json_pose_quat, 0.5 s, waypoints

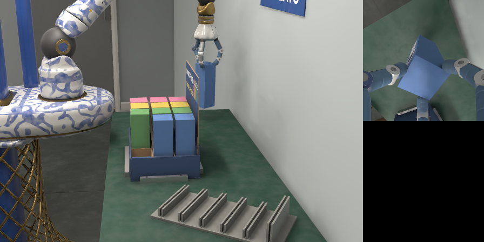R 590 187 232, 1 1 -100, 51 -86 -1, 58, tips 0 -33 146, 34 18 146, -34 18 146. Base. Camera 195 -1552 569, 16 94 -31, 99 -17 0
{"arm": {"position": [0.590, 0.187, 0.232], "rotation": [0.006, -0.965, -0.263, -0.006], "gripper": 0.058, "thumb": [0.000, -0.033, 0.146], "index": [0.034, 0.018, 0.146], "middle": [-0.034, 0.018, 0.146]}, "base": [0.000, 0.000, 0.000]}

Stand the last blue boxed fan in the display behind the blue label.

{"arm": {"position": [0.527, 0.095, 0.295], "rotation": [0.007, -0.937, -0.349, -0.010], "gripper": 0.043, "thumb": [0.000, -0.028, 0.145], "index": [0.021, 0.013, 0.143], "middle": [-0.022, 0.014, 0.143]}}
